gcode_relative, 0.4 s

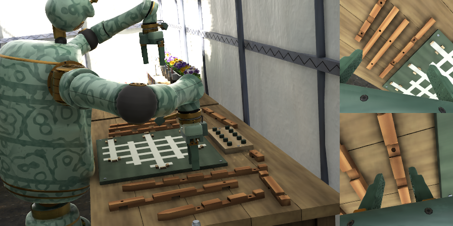R 393 -330 45, 0 0 -100, 20 98 0, 42. L 504 344 257, 0 0 -100, 28 -96 0, 110. Base. Camera -75 -1636 515, 29 93 -23, 94 -32 -10

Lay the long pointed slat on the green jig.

T2 G91 G1 X10.4 Y33.3 Z-4.5 A0.2 B0.0 C-13.2 S110.0
